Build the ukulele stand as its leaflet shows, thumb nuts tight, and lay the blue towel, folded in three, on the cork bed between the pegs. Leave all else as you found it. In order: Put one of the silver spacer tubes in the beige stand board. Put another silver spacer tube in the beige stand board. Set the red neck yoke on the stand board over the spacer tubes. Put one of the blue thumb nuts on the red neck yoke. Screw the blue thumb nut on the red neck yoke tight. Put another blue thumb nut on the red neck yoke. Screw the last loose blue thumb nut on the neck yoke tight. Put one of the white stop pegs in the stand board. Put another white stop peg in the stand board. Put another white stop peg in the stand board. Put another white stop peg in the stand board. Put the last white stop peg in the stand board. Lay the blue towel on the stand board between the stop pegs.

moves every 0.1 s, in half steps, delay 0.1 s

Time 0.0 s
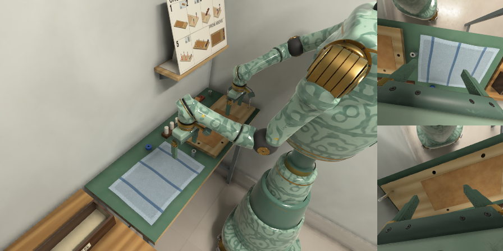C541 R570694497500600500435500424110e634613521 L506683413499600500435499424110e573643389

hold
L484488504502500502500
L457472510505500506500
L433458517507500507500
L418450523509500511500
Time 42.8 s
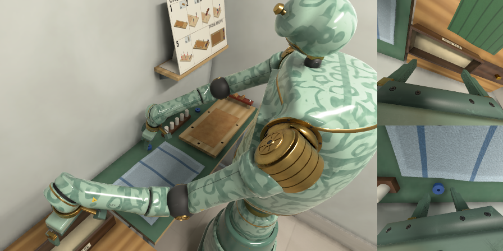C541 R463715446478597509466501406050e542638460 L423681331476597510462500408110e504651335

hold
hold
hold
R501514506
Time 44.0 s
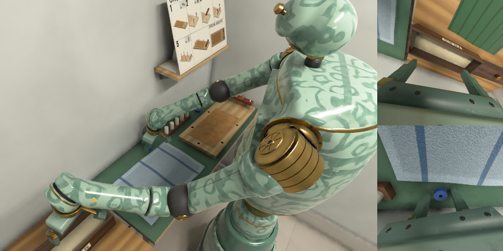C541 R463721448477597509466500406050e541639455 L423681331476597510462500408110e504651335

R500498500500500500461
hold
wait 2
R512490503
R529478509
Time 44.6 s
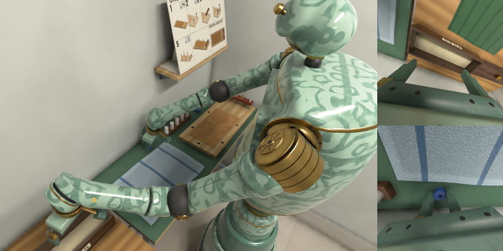C541 R463721448477597509466500406030e541639455 L423681331476597510462500408110e504651335

R557470522500502500500e551512589
R576466532500506500500
R589470543500506500500
R590474551500506500500
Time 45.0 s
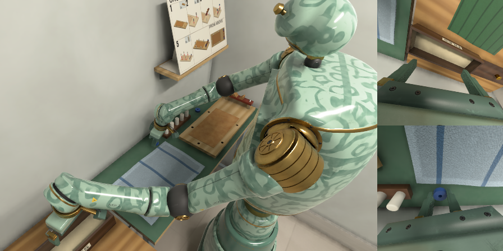C541 R473715452477597510464500407030e551641472 L423681331476597510462500408110e504651335

R589478559500506500500
R585480564500506500500
R583482568500506500500
R582484570500506498500
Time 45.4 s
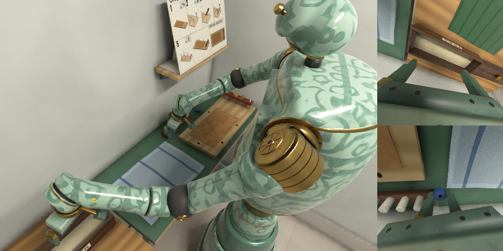C541 R489711463476596511460500408030e569640489 L423681331476597510462500408110e504651335

R580482572500508498500
R578482576498508498500
R576482577498506498500
R572480577500506498500e571448541
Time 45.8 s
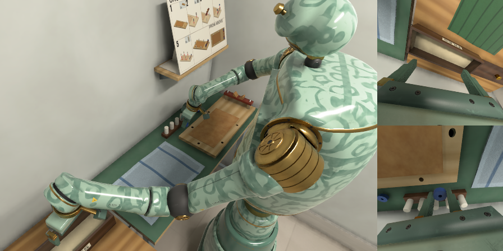C541 R509707480477597512455500411030e586634501 L423681331476597510462500408110e504651335

R570478579500506498500
R569476581500506498500
R567476582500506498500
R565478582498506498500
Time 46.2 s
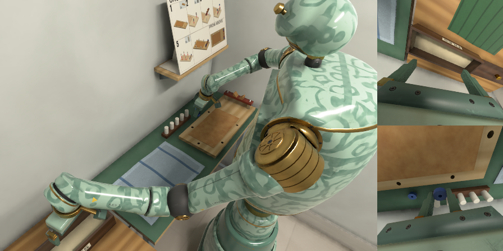C541 R524702497478597512452500413030e601622509 L423681331476597510462500408110e504651335

R563476584498506500500
R565476586500506500500
R565478586500506498500
R565480584500506498500
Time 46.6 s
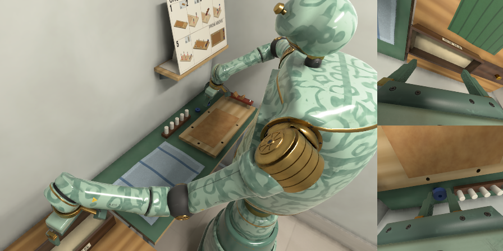C541 R538697515479597512448500415030e614610512 L423681331476597510462500408110e504651335

R565482584500508500500
R565484584502506500500
R565490584502504500500
R567498584
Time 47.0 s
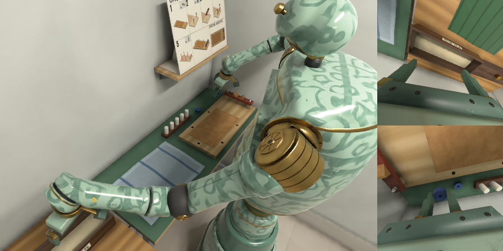C541 R551694533480597513444500417030e621600512 L423681331476597510462500408110e504651335

R569506581500502500500
R568512577
R556516561502500500500
R542518540
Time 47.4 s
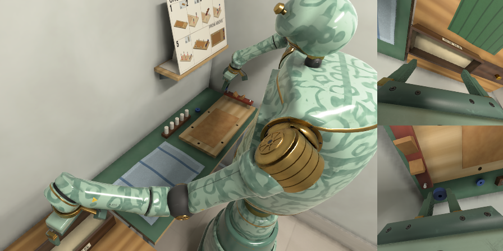C541 R566695550481597513443499418030e624597511 L423681331476597510462500408110e504651335

R522512520502500500500
hold
hold
hold
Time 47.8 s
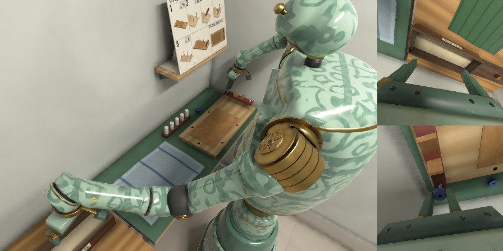C541 R572698556481597514443500418030e624598511 L423681331476597510462500408110e504651335

hold
hold
R500504498
R498508498
R498512498
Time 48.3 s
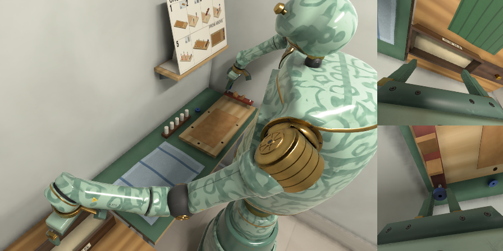C541 R571698556481597514443500418030e624598511 L423681331476597510462500408110e504651335

R498512498
R500510498
R502510500
R502512500
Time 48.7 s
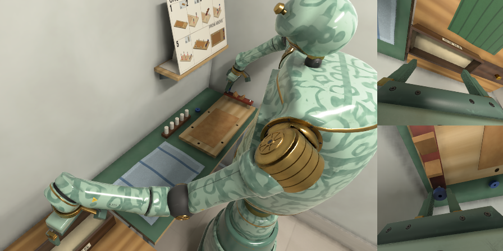C541 R571700556481597514443500418030e623600511 L423681331476597510462500408110e504651335

R500514500
R500510500
R500510500
R500510500
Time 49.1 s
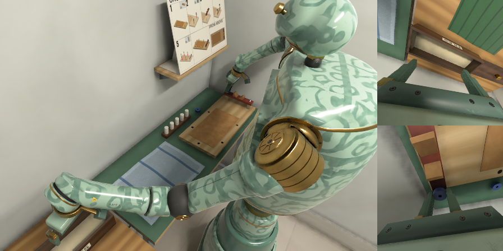C541 R571703556480597514443500418030e623602511 L423681331476597510462500408110e504651335

R500498500
hold
hold
hold
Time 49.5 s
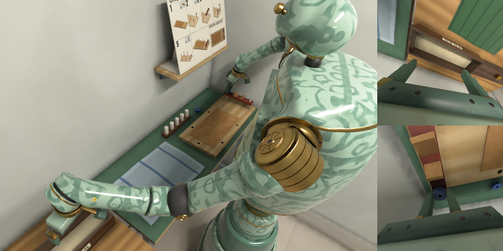C541 R571703556481597514443500418030e623602511 L423681331476597510462500408110e504651335

hold
hold
R500498500500500500510
hold
R500500498495494492500
